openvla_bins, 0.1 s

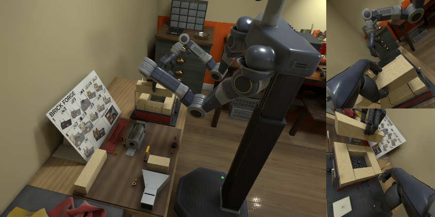R 19 -225 1383, -8 80 59, -87 23 -43, 64, tips 15 7 124, 23 86 126, 6 86 126, -10 40 66, -21 39 60. L -42 -121 1163, -4 67 74, -19 72 -66, 44, tips 15 -17 124, 23 -76 125, 5 -76 125, -10 -43 56, -22 -42 51. Base. Camera 832, 8 -80 -59

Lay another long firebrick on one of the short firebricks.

128 128 128 128 128 128 170 128 128 128 128 128 128 128 128 128 128 128 128 128 128 128 127 137 135 128 128 128 77 128 128 128 128 128 128 128 128 128 128 128 128 128 128 128 128 128 128
